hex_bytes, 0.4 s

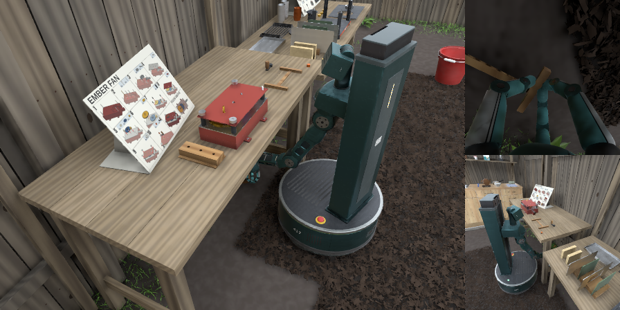R 35 1492 1523, 1 99 -14, 5 -14 -99, 7, tips 0 -22 152, 6 3 151, -6 4 148. Base. Camera 1543, -4 64 77, 100 6 0

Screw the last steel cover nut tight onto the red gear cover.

7FA9368087C77EA7FFFFF800800800800800800800800800800800800
